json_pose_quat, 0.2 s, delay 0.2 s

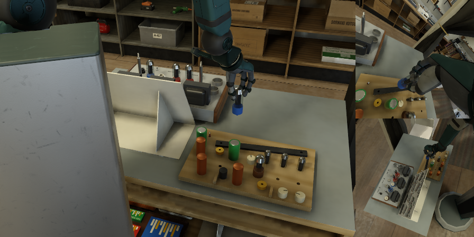R 326 -467 224, -1 0 -100, 48 -88 0, 23, tips 15 28 124, 24 66 125, 6 66 125. Base. Camera -492 -138 767, 80 -14 -59, -20 -98 -3
{"arm": {"position": [0.326, -0.467, 0.224], "rotation": [0.001, 0.969, 0.247, -0.003], "gripper": 0.023, "thumb": [0.015, 0.028, 0.124], "index": [0.024, 0.066, 0.125], "middle": [0.006, 0.066, 0.125]}, "base": [0.000, 0.000, 0.000]}

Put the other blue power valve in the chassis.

{"arm": {"position": [0.420, -0.425, 0.240], "rotation": [0.002, 0.943, 0.333, -0.002], "gripper": 0.008, "thumb": [0.016, 0.041, 0.121], "index": [0.023, 0.058, 0.123], "middle": [0.006, 0.060, 0.123]}}
